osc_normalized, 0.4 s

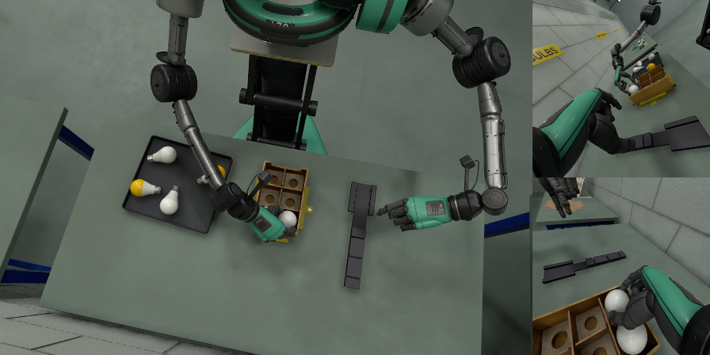R 468 98 945, -35 36 -87, 70 72 2, 27, tips 15 17 124, 15 74 125, 6 45 63, -10 43 56, -22 42 51. L 413 363 1033, 11 -36 -93, -23 90 -38, 43, tips 15 -7 124, 15 -86 126, 7 -44 74, -10 -40 66, -21 -39 59. Base. Camera 651 85 1941, -28 -6 -96, -20 98 -1

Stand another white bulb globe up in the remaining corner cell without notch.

[0.000, 0.000, 0.000, 0.000, 0.000, 0.000, 0.35, -0.005, -0.077, 0.009, -0.007, 0.074, 0.010, 0.000, 0.000, 0.000, 0.000, 0.000, 0.000, 0.000, 0.000, 0.000, 0.000, 0.000, 0.000, 0.000, 0.000, 0.000, 0.11, 0.000, 0.000, 0.000, 0.000, 0.000, 0.000, 0.000, 0.000, 0.000, 0.000, 0.000, 0.000, 0.000, 0.000, 0.000, 0.000, 0.000, 0.000]
